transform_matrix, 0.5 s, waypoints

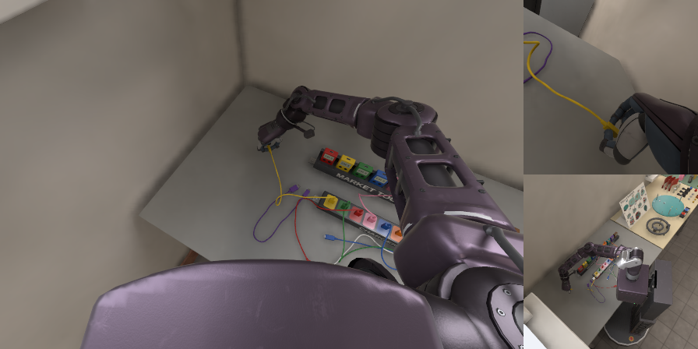R 504 -23 847, -1 3 -100, -30 95 3, 0, tips 15 29 90, 16 46 91, 6 37 53, -8 34 48, -18 34 43. Base. Head 0 63. Camera 115 -2 1431, 45 0 -89, 0 -100 0
matrix: -0.953 -0.304 -0.009 0.504 -0.304 0.952 0.027 -0.023 0.000 0.029 -1.000 0.847; gripper: 0.000; thumb: 0.015 0.029 0.090; index: 0.016 0.046 0.091; middle: 0.006 0.037 0.053; ring: -0.008 0.034 0.048; little: -0.018 0.034 0.043
base: 0.000 0.000 0.000
head: -0.001 1.099

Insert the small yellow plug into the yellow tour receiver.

matrix: -0.953 -0.304 -0.009 0.504 -0.304 0.952 0.027 -0.023 0.000 0.028 -1.000 0.846; thumb: 0.016 0.034 0.087; index: 0.017 0.041 0.088; ring: -0.009 0.035 0.047; little: -0.018 0.035 0.043
base: -0.050 -0.017 -0.002
head: 0.002 1.098
